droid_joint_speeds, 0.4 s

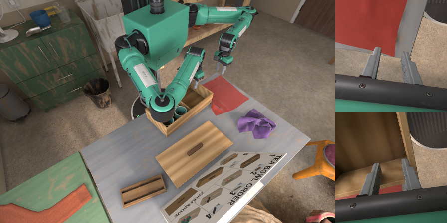R joints 84 22 -89 131 -96 93 31, 351 -24 67, 2 0 -100, -98 20 -2, 35. L joints 81 54 -85 136 83 -92 -19, 400 199 63, 2 0 -100, -98 19 -2, 35. Torso joints 497. Base. Camera 772 -667 800, -43 42 -80, 73 69 -3

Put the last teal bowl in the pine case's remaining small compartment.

[-0.06, -0.13, -0.05, -0.13, -0.06, -0.03, 0.05, 0.67, -0.12, 0.03, -0.06, -0.05, -0.15, 0.06, 0.00, 0.68, -0.001, 0.000, 0.000, 0.000]
